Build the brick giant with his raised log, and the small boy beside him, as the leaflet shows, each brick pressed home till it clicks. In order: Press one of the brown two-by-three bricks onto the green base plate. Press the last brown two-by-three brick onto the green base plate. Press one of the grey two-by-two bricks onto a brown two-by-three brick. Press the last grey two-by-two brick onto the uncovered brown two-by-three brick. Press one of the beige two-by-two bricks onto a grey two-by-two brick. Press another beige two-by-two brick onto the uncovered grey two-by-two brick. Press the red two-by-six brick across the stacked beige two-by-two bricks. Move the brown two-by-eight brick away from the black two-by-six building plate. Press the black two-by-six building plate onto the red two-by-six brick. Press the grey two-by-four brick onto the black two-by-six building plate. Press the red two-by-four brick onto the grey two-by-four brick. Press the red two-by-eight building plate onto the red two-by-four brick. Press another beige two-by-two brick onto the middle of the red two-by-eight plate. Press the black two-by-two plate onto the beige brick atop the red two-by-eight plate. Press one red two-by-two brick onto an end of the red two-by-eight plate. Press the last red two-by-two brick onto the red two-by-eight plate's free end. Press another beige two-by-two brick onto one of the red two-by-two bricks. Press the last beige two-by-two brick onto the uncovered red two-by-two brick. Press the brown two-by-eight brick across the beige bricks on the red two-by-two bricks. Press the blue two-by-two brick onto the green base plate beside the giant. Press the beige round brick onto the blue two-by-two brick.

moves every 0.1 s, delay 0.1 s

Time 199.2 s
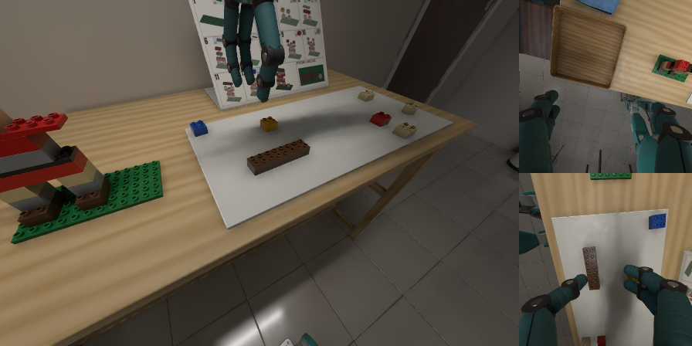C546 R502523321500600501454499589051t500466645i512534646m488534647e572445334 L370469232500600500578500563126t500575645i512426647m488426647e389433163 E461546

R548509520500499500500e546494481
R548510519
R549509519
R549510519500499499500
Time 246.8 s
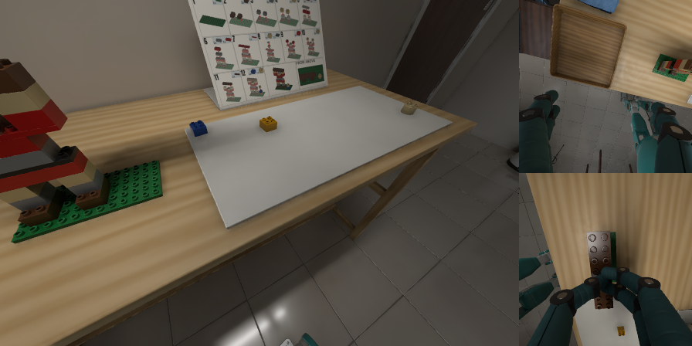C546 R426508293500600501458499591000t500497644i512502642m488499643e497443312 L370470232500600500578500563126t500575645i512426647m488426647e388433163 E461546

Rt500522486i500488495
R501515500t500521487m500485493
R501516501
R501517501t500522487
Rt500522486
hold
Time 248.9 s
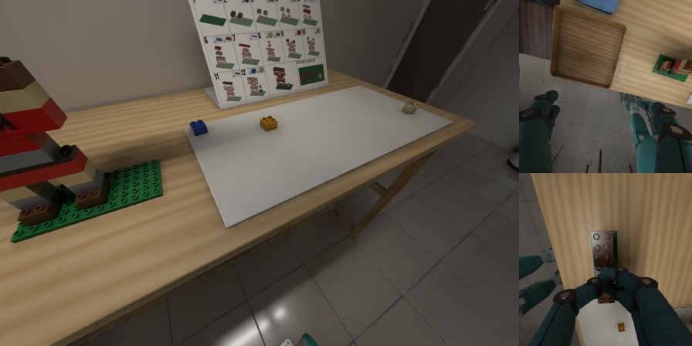C546 R427505292502600500458500591000t500500643i512501643m488499644e497442311 L370469232500600500578500563126t500575645i512426647m488426647e389433163 E461546

Rt500498500i500506503m500504502
R500500500t500497500i500506502m500505502
R500495500t500490501i500512503m500512503
R501488501500499500500t500476502i500522503m500520503
R504484506500493500500t500469501i500526501m500533502
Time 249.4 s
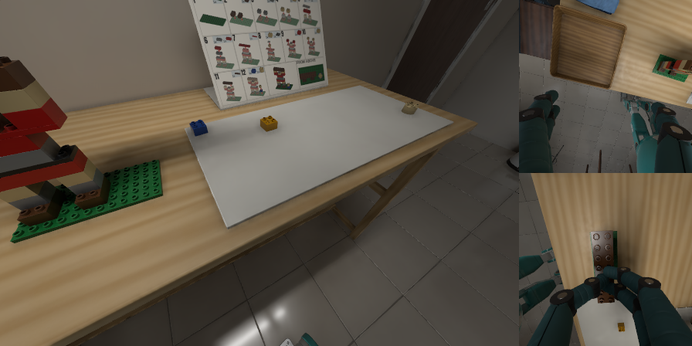C546 R427504292502600500458500591000t500495644i512507646m488502645e497441311 L370469232500600500578500563126t500575645i512426647m488426647e389433163 E461546

R508485511501487500500t500475500i500522500
R514490518501483499500m500517499
R518495523501481499500t500495500i500506500e519495515
R520499527501481499500t500499500i500501500m500502500e521496516
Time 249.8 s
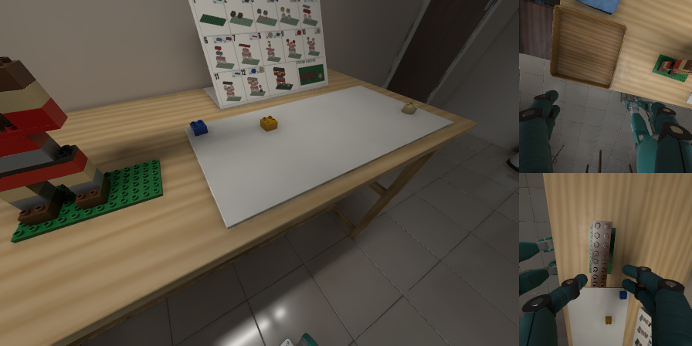C546 R430498297502600502443499582052t500464645i512534647m488533647e501438314 L370469232500600500578500563126t500575645i512426647m488426647e389433163 E461546

R520500527501481499500t500501500
R520504526501481499500
R519507525502481500500
R517513523502481500500t500501500
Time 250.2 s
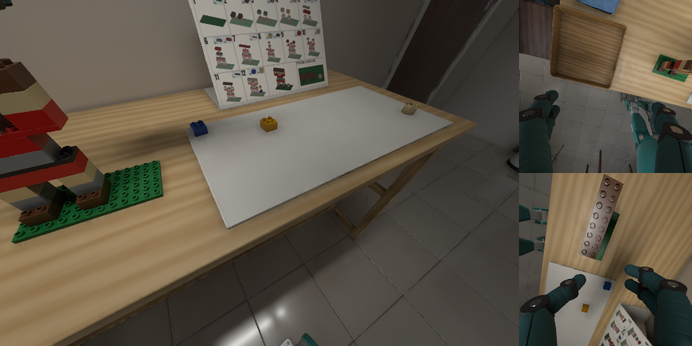C546 R440499310501600504419498559055t500464645i512535647m488535647e513439323 L370469232500600500578500563126t500575645i512426647m488426647e389433163 E461546

R516518521501481499500m500499499
R515523519501481499500t500501500
R513524518502481499500
R513525518502481499500i500499500
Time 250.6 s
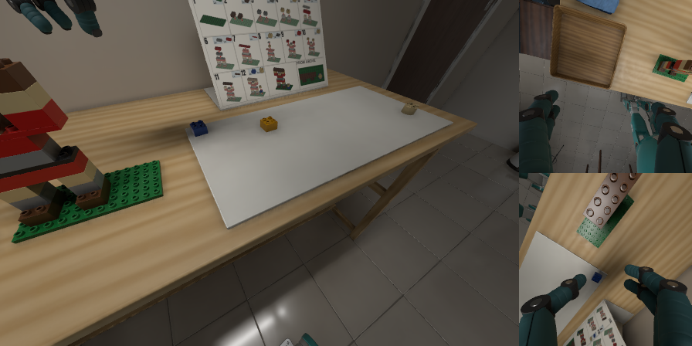C546 R447506318500600506407498536053t500464645i512535647m488534647e519443327 L370469232500600500578500563126t500575645i512426647m488426647e389433163 E461546

R513525518501481500500e515510508
R513525517501481500500
R513525517502481500500
R513526517501481499500
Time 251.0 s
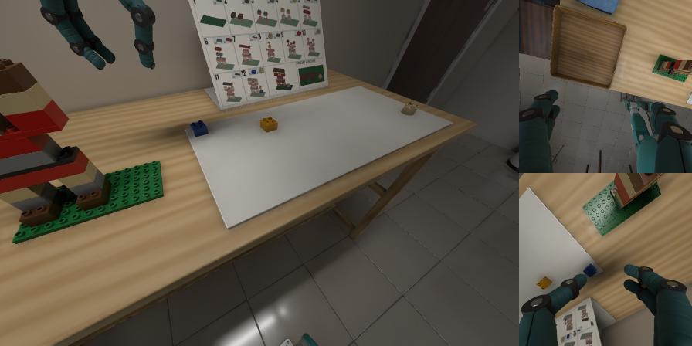C546 R452517326498600508400498508053t500465645i512534647m488534646e526448331 L370470232500600500578500563126t500575645i512426647m488426647e389433163 E461546

R513525518501481499500
R513525518502481500500
R514525517502481500500
R513525516502481499500
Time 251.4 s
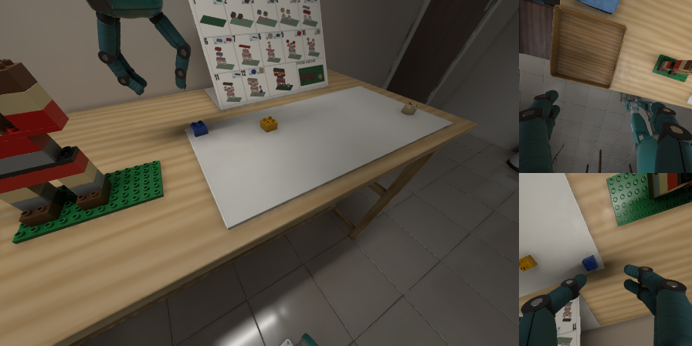C546 R458528334497599510402499479053t500465645i512534647m488534646e532454334 L370470232500600500578500563126t500575645i512426647m488426647e389433163 E461546

R512526516501482499500
R509524512501485500500e508509503
R506520508501488500500e505506502
R503515504501493500500
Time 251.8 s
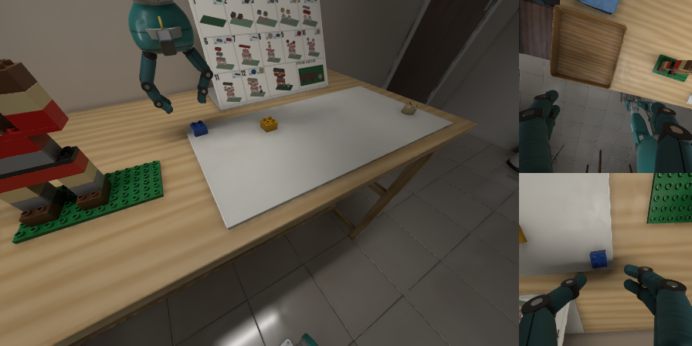C546 R463539340495599510411500453053t500465645i512534647m488534646e537459335 L370469232500600500578500563126t500575645i512426647m488426647e389433163 E461546

R501510502
R500506499
hold
R500500500
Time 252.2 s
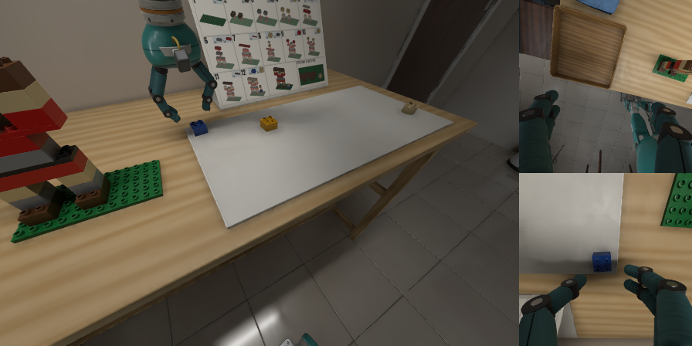C546 R464543341494599511415500448053t500465645i512534647m488534646e537461335 L370469232500600500578500563126t500575645i512426647m488426647e389433163 E461546

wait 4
R500499500
hold
R500499500
hold
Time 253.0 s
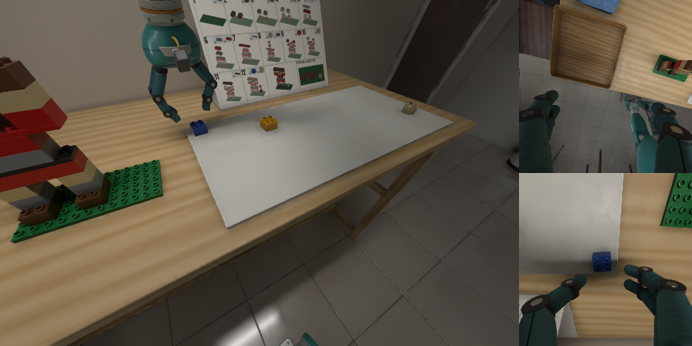C546 R464543341494599511414500448053t500465645i512534647m488534646e537461335 L370469232500600500578500563126t500575645i512426647m488426647e389433163 E461546

hold
R503510499t500504500i500495499m500496500
R506519498t500505500m500495500
R505521498t500505500i500495500
R502516499t500505500i500496500m500495500
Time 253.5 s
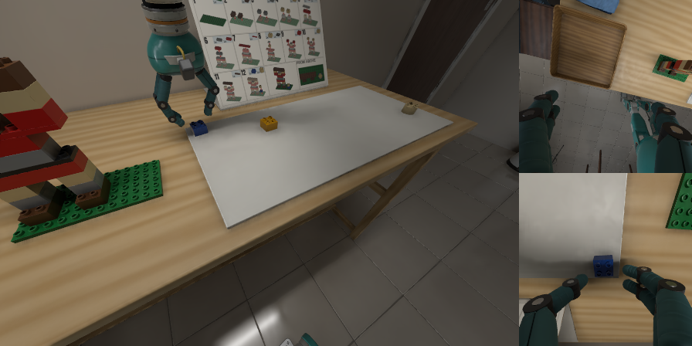C546 R465547341494599511414500448047t500467645i512531646m488531646e538463335 L370469232500600500578500563126t500575645i512426647m488426647e389433163 E461546

R501510500t500505500i500496500m500495500
R500506500t500505500i500495500m500495500
Rt500505500m500496500
Rt500505500i500496500m500496500
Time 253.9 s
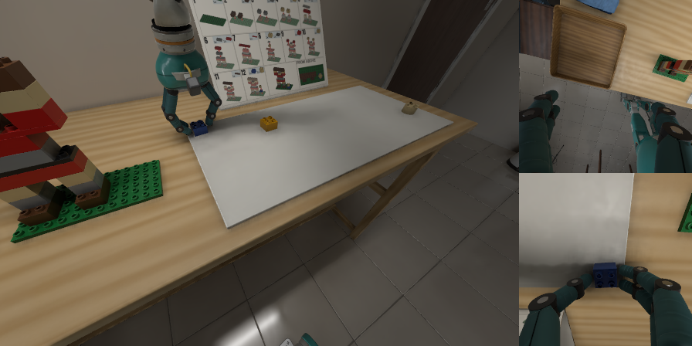C546 R466552340494599511414500448034t500474645i512525646m488525646e538466335 L370469232500600500578500563126t500575645i512426647m488426647e389433163 E461546

Rt500505500i500496500m500496500
Rt500502500i500495500m500495500
Rt500505498i500497499m500497499
Rt500516494i500489496m500489496
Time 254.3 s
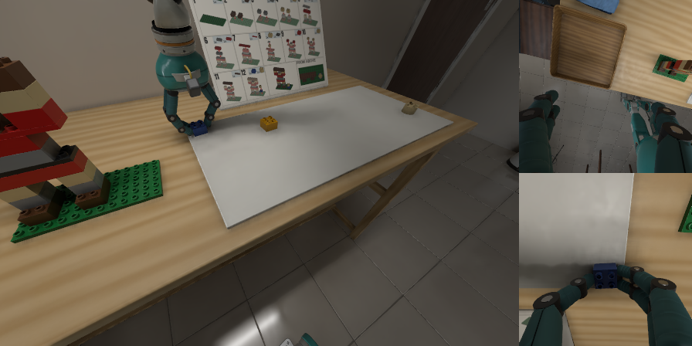C546 R466552340494599511414500448029t500477646i512522647m488522647e538466335 L370469232500600500578500563126t500575645i512426647m488426647e389433163 E461546

Rt500526488i500482493m500482493
Rt500528487i500479492m500479492
R500499500i500479492m500478492
R500496500
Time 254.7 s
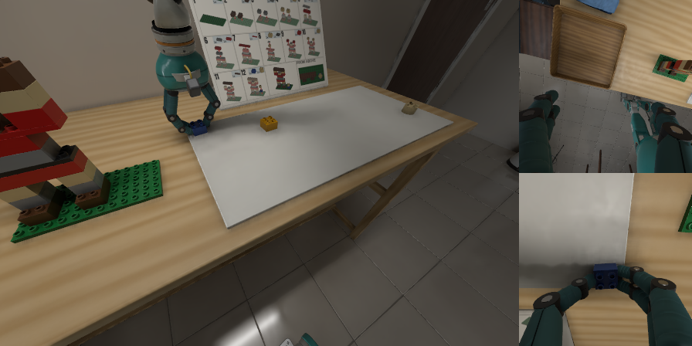C546 R466552340494599511414500448026t500479644i512522646m488522646e538466335 L370469232500600500578500563126t500575645i512426647m488426647e389433163 E461546

R500493500499498500500
R500489500499494500500
R500486499500489500500
R500483498500484501500
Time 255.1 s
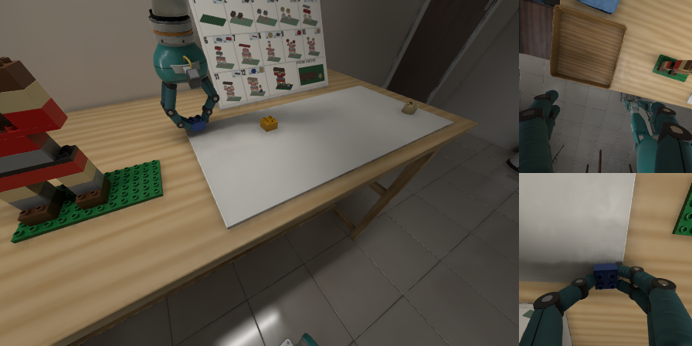C546 R466548340493599510418500443026t500479644i512522646m488522646e538464335 L370469232500600500578500563126t500575645i512426647m488426647e389433163 E461546

R500482496500482500500
R499485491500481500500e503488501
R498489487499481500500
R498494483499481500500
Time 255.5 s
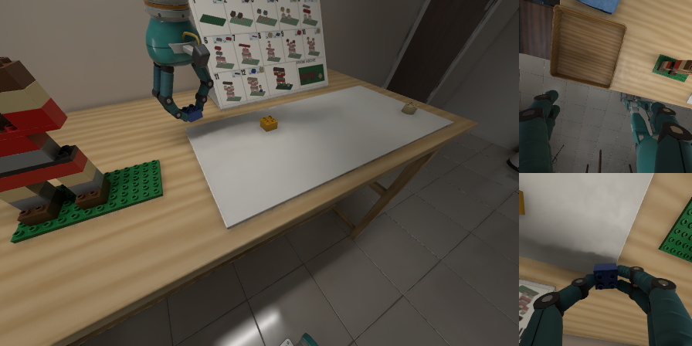C546 R465541337490599507437499422026t500479644i512522646m488522646e541459336 L370469232500600500578500563126t500575645i512426647m488426647e389433163 E461546

R498497481500481500500
R498500481500481500500
R498501481500481500500
R498502481499481500500
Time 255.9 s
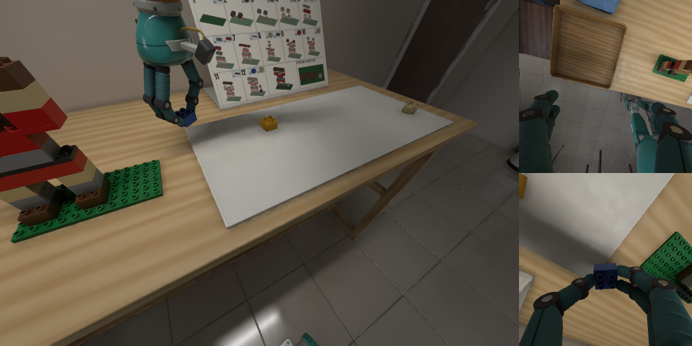C546 R464540329488599504462499408026t500479644i512522646m488522646e541459336 L370469232500600500578500563126t500575645i512426647m488426647e389433163 E461546

R498502481499481500500
R498502480500481500500
R497502480500481500500e494499498
R497502481499481500500e494498498
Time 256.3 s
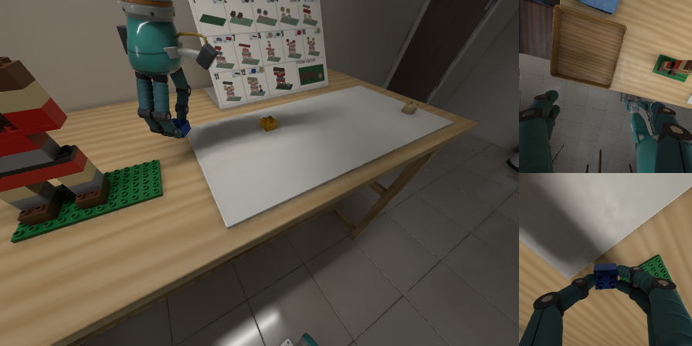C546 R463541321488599500490499400026t500479644i512522646m488522646e539460336 L370469232500600500578500563126t500575645i512426647m488426647e389433163 E461546

R497501481499481500500
R498502481500481500500
R498501481500481501500
R497501481500481500500
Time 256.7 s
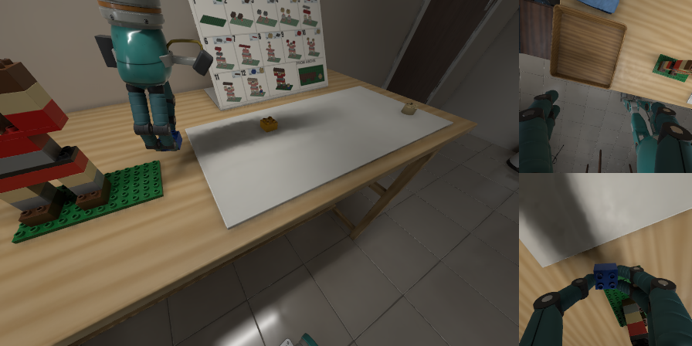C546 R462542312488599495520498402026t500479644i512522646m488522646e537460335 L370470232500600500578500563126t500575645i512426647m488426647e389433163 E461546

R496502481500482500500
R493503482500487500500
R491504484500494500500
R488504486500498500500
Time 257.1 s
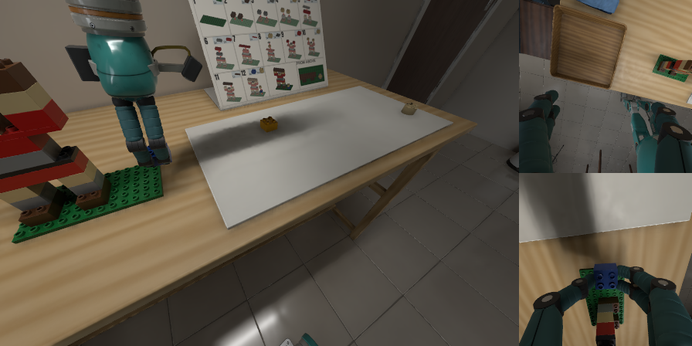C546 R460543304489599493541498409026t500479644i512522646m488522646e532461334 L370470232500600500578500563126t500575645i512426647m488426647e389433163 E461546

R486504488
R484505490
R484506492
R487507493e486503494
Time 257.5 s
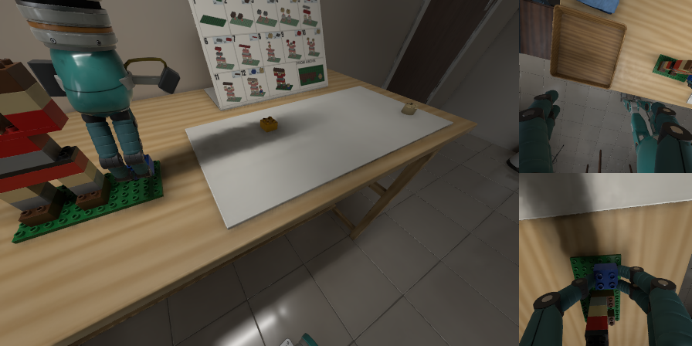C546 R454545299489599493542498409026t500479644i512522646m488522646e525464331 L370470232500600500578500563126t500575645i512426647m488426647e389433163 E461546

R490508495
R494507498
R499505500
R500503500
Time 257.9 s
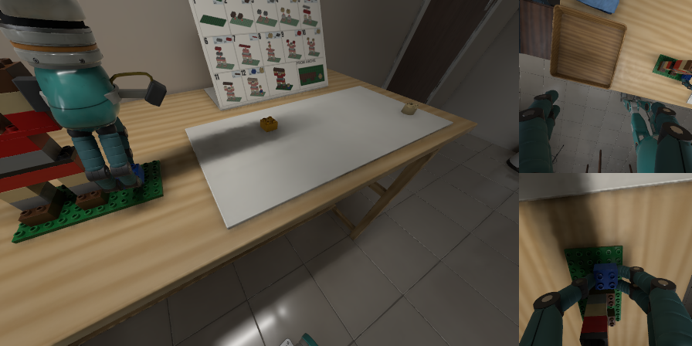C546 R450548297489599493542498409026t500479644i512522646m488522646e520466329 L370469232500600500578500563126t500575645i512426647m488426647e389433163 E461546

R500502500
hold
hold
hold
R501504501499499500500
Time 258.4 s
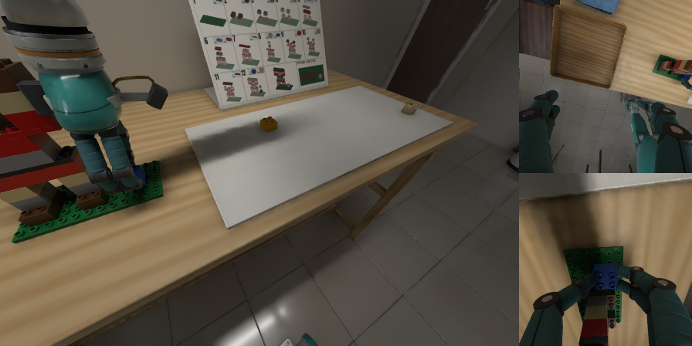C546 R450549297489599493542498409026t500479644i512522646m488522646e520466329 L370469232500600500578500563126t500575645i512426647m488426647e389433163 E461546

R502508502498499499500
R501508502
R500506501
hold
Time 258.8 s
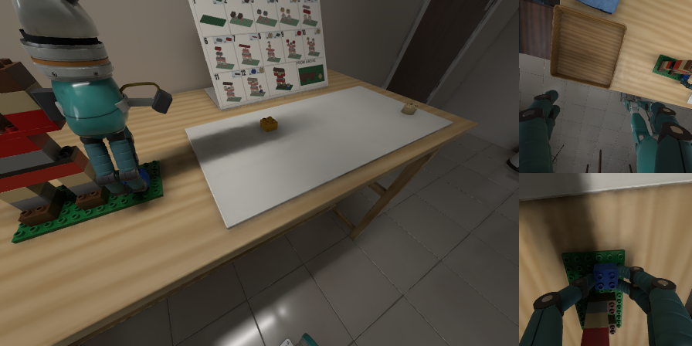C546 R450551298490599491543496410026t500479644i512522646m488522646e521468329 L370469232500600500578500563126t500575645i512426647m488426647e389433163 E461546

Rt500526489i500478492
R500501500
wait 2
R501504499
R501507499
R501508499
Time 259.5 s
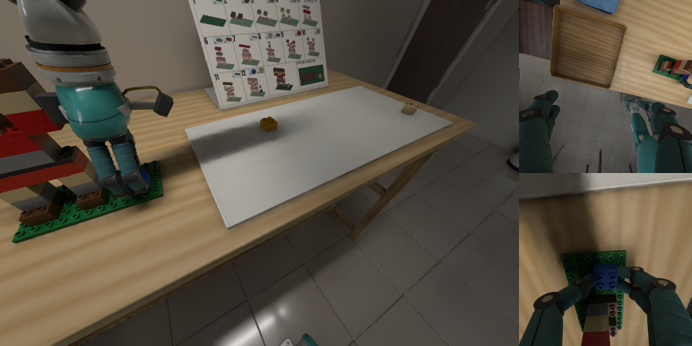C546 R450552298490599491543496410026t500479645i512522646m488522646e521469329 L370469232500600500578500563126t500575645i512426647m488426647e389433163 E461546

R501509499
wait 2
R501509499
R502510499
Rt500527487i500479492m500479492
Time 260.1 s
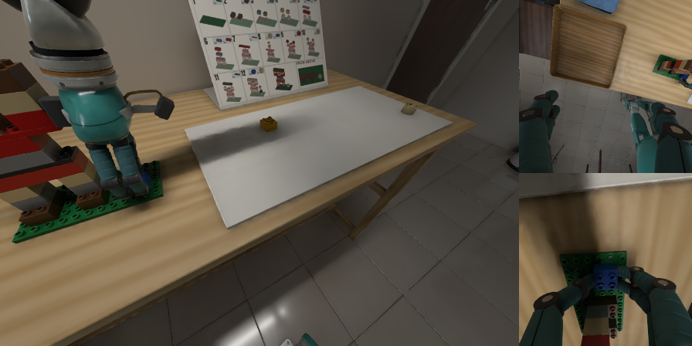C546 R450553298490599491543496410025t500479645i512521646m488522646e520469329 L370470232500600500578500563126t500575645i512426647m488426647e389433163 E461546

hold
hold
R502511499
R502512499
hold
R502512499
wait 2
R501506499t500514495i500489497m500489497
R500501499t500499500i500499500m500499500
R500500499t500499500i500501500m500501500
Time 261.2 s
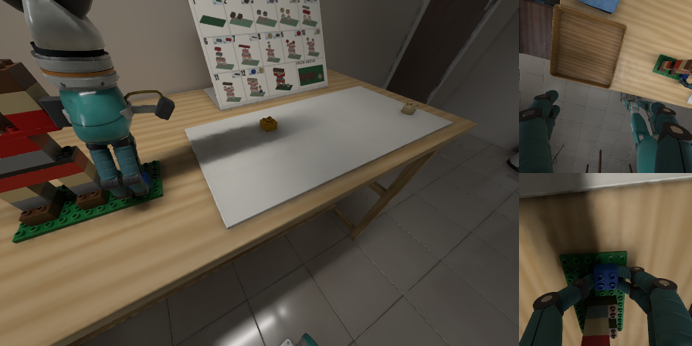C546 R450553298490599491543496410026t500479644i512522645m488522646e520469329 L370470232500600500578500563126t500575645i512426647m488426647e389433163 E461546

Rt500498500i500503500m500503500
Rt500498500i500504500m500504500
Rt500494500i500507500m500506500
Rt500492501i500508501
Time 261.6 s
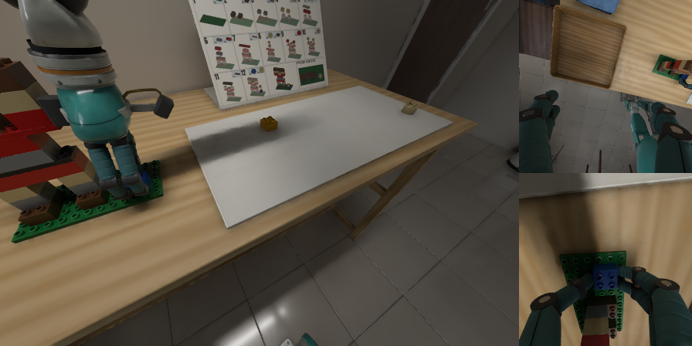C546 R450553298490599491543496410032t500476644i512524645m488525646e520469329 L370469232500600500578500563126t500575645i512426647m488426647e389433163 E461546

Rt500494501i500508501
R500499500i500502501m500502500
R500493500
R500486500
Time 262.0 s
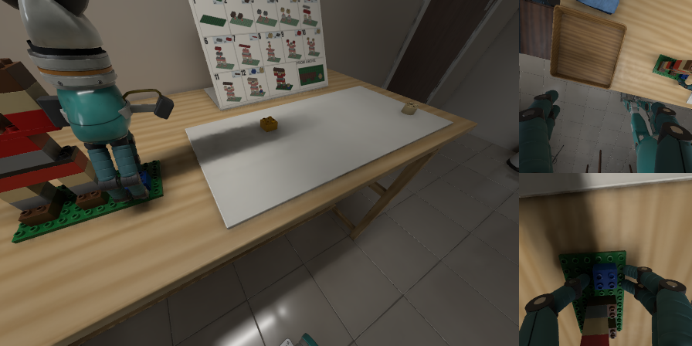C546 R450553298490599491543496410045t500469645i512532646m488530646e521469329 L370469232500600500578500563126t500575645i512426647m488426647e389433163 E461546

R501485500i500499500
R502488500
R501494500
hold
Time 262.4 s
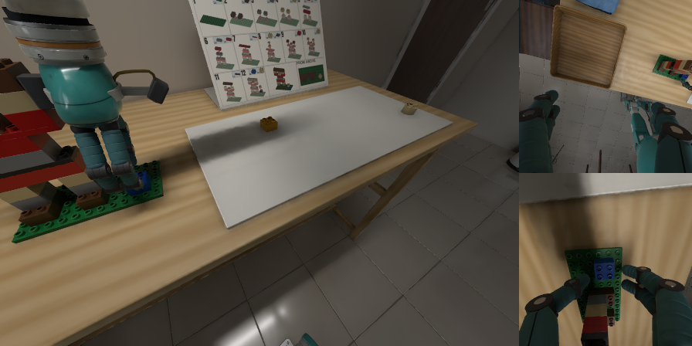C546 R451547298490599491543496410045t500469645i512531646m488530646e522466330 L370469232500600500578500563126t500575645i512426647m488426647e389433163 E461546

hold
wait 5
Rt500505500i500495500m500496500
hold
Rt500505500i500495500m500496500
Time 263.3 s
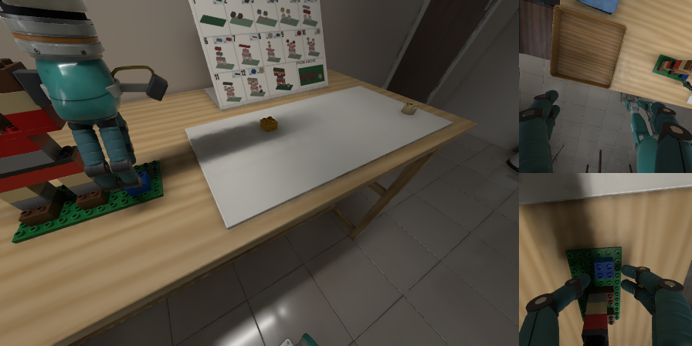C546 R451547298490599491543496410041t500471645i512529646m488529646e522466330 L370469232500600500578500563126t500575645i512426647m488426647e389433163 E461546

Rt500505500i500495500m500496500
Rt500505500i500495500m500496500
Rt500505500i500495500m500496500
Rt500505500i500495500m500496500
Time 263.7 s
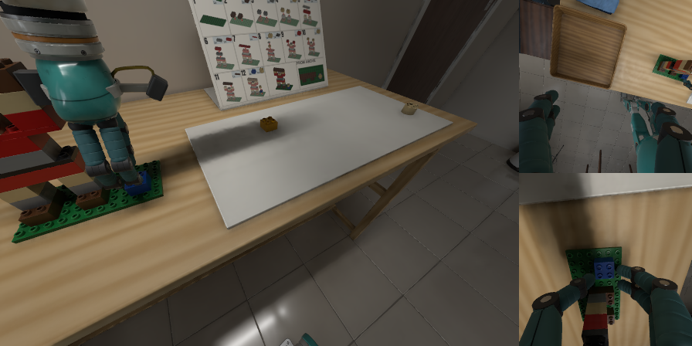C546 R451547298490599491543496410029t500477645i512523646m488524646e522466330 L370469232500600500578500563126t500575645i512426647m488426647e389433163 E461546

Rt500505500i500495500m500496500
Rt500505500i500495500m500496500
Rt500505500i500495500m500496500
Rt500505500i500495500m500496500
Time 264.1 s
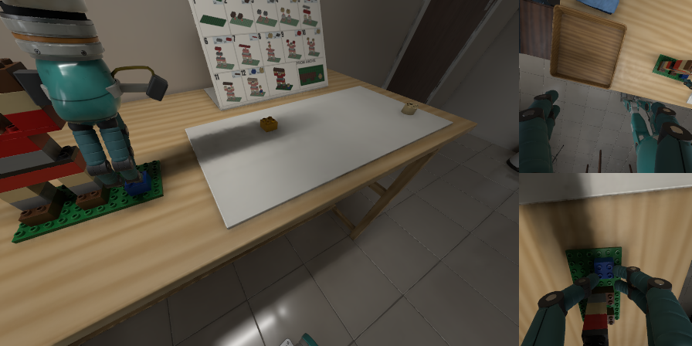C546 R451547298490599491543496410018t500483645i512517646m488519646e522466330 L370469232500600500578500563126t500575645i512426647m488426647e389433163 E461546

Rt500505500i500495500m500496500
Rt500505500i500495500m500496500
Rt500505500i500495500m500496500
Rt500505500i500495500m500496500
